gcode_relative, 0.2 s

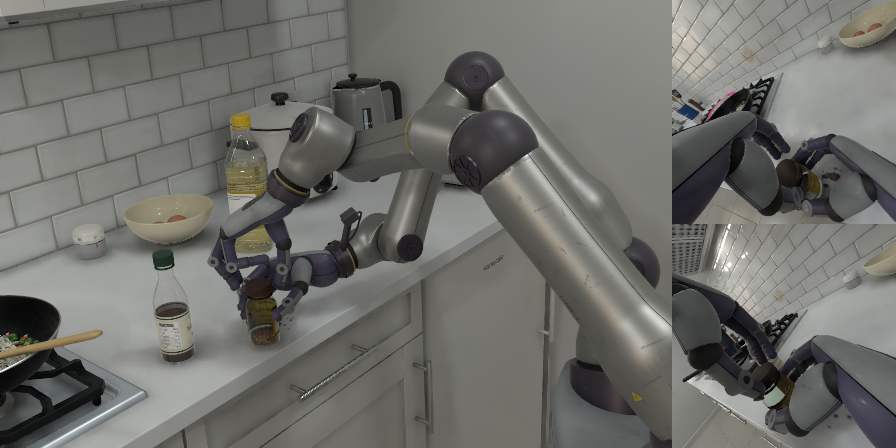R 576 -115 965, 31 90 -31, 94 -33 0, 43, tips 17 19 137, 25 79 138, 6 80 138, -14 78 134. L 576 -117 1018, -1 -1 -100, -100 -1 1, 51, tips 17 -17 137, 26 -85 138, 5 -85 138, -11 -31 88. Camera 286 935 1505, 14 -92 -35, -99 -13 -7

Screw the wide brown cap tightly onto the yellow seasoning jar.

T1 G91 G1 X0.0 Y0.0 Z0.0 A0.0 B0.0 C0.0 S26.3
T1 M100 (thumb) 2.0 20.7 -5.9
T1 M100 (index) -0.3 -10.3 -3.7
T1 M100 (middle) 0.0 -6.7 -1.9
T1 M100 (ring) 0.2 -1.1 -0.8
T2 G91 G1 X0.1 Y0.1 Z-0.4 A0.0 B0.0 C0.0 S51.8
